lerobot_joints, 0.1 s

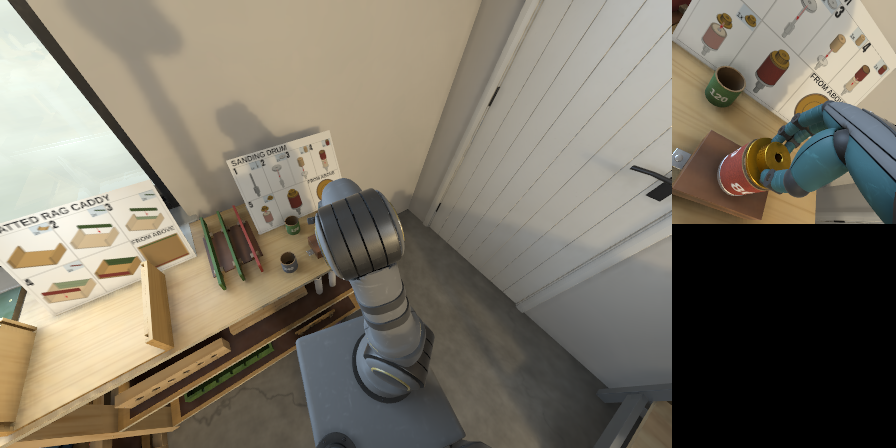R joints -45 20 -50 121 -122 -16 131, 499 10 142, -2 1 -100, 100 -2 -2, 25, tips 12 20 104, 20 57 105, 5 57 105. Torso joints 539. Base. Camera 12 134 726, 61 -20 -77, -32 -95 0
{"j1.pos": -45.1, "j2.pos": 19.7, "j3.pos": -49.8, "j4.pos": 121.4, "j5.pos": -122.1, "j6.pos": -16.4, "j7.pos": 130.8, "grip.pos": 31, "thumb_x.pos": 11.6, "thumb_y.pos": 19.6, "thumb_z.pos": 103.9, "index_x.pos": 20.0, "index_y.pos": 57.2, "index_z.pos": 105.2, "middle_x.pos": 5.3, "middle_y.pos": 56.9, "middle_z.pos": 104.9, "t1.pos": 538.7, "forward.pos": 0.0, "left.pos": 0.0, "turn_left.pos": 0.0}

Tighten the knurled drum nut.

{"j1.pos": -65.1, "j2.pos": 29.8, "j3.pos": -67.9, "j4.pos": 121.5, "j5.pos": -128.9, "j6.pos": -16.0, "j7.pos": 159.4, "grip.pos": 14, "thumb_x.pos": 11.6, "thumb_y.pos": 20.6, "thumb_z.pos": 103.9, "index_x.pos": 20.0, "index_y.pos": 56.2, "index_z.pos": 105.2, "middle_x.pos": 5.3, "middle_y.pos": 55.9, "middle_z.pos": 104.9, "t1.pos": 538.5, "forward.pos": -0.1, "left.pos": 0.0, "turn_left.pos": 0.0}
